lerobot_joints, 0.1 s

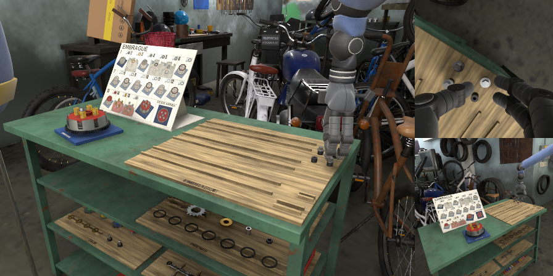R joints 96 68 -123 94 -63 0 -75, 674 -628 60, 1 -1 -100, -99 -17 0, 31, tips 0 -28 177, 15 26 178, -15 26 178. Torso joints 787. Base. Camera -171 -511 403, 90 24 -37, 25 -97 0
{"j1.pos": 96.2, "j2.pos": 68.1, "j3.pos": -122.8, "j4.pos": 93.7, "j5.pos": -62.7, "j6.pos": -0.2, "j7.pos": -74.8, "grip.pos": 20, "thumb_x.pos": 0.0, "thumb_y.pos": -27.6, "thumb_z.pos": 176.6, "index_x.pos": 15.2, "index_y.pos": 25.8, "index_z.pos": 178.2, "middle_x.pos": -15.2, "middle_y.pos": 26.4, "middle_z.pos": 178.1, "t1.pos": 786.9, "forward.pos": 0.0, "left.pos": 0.0, "turn_left.pos": 0.0}

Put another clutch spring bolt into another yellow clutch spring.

{"j1.pos": 94.3, "j2.pos": 67.3, "j3.pos": -122.9, "j4.pos": 92.3, "j5.pos": -60.9, "j6.pos": -0.2, "j7.pos": -76.3, "grip.pos": 20, "thumb_x.pos": 0.0, "thumb_y.pos": -27.8, "thumb_z.pos": 176.6, "index_x.pos": 15.2, "index_y.pos": 25.9, "index_z.pos": 178.2, "middle_x.pos": -15.2, "middle_y.pos": 26.5, "middle_z.pos": 178.1, "t1.pos": 786.9, "forward.pos": 0.0, "left.pos": 0.0, "turn_left.pos": 0.0}
